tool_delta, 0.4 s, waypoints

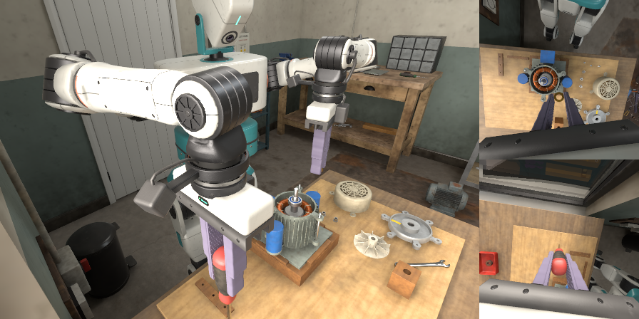R -28 337 255, 0 100 0, -71 0 71, 28. L 186 337 564, 1 100 0, 53 -1 85, 25. Base. Camera 597, -1 49 87, 100 2 0

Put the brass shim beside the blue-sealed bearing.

R500500500500500500472 L534454528501500500499 B500500500
